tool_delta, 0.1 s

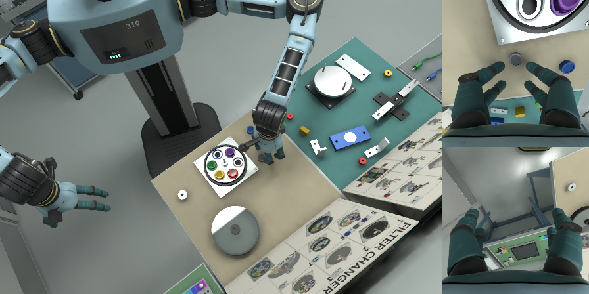R -423 761 190, 0 100 0, 96 0 28, 112, tips 19 -66 131, 19 66 131, -19 66 131, -19 -66 131. L 49 951 404, 0 100 0, -44 0 90, 32, tips 19 24 131, 19 -24 131, -19 -24 131, -19 24 131. Base. Camera 995, -9 91 40, 100 10 0

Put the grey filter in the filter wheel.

R500500500 L500501510500500500501t500500500i500500500m500500500r500500500 B500500500
